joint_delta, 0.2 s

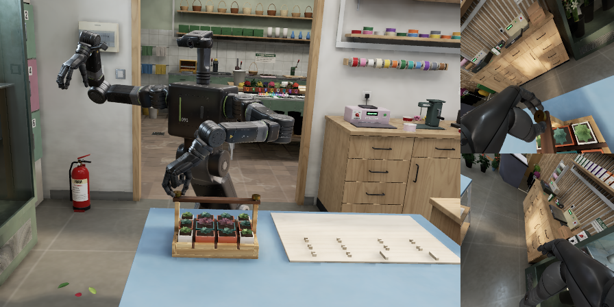R joints 72 80 -15 109 -91 112 -157, 326 -439 446, 0 0 -100, 100 0 0, 96, tips 15 -12 123, 21 106 124, 4 106 125, -13 107 122, -28 104 102. L joints 83 53 -82 81 97 -57 -19, 566 263 181, -1 0 -100, -72 69 0, 19, tips 16 -29 124, 25 -63 126, 6 -63 125, -10 -41 58, -22 -41 53. Torso joints 361. Base. Camera 1631 989 657, -86 -44 -26, -46 88 5

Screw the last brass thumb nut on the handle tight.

R500500500500500500500500 L481437553356631363166485t501488497i498508498m500506498r500500499l500499498 B500500500
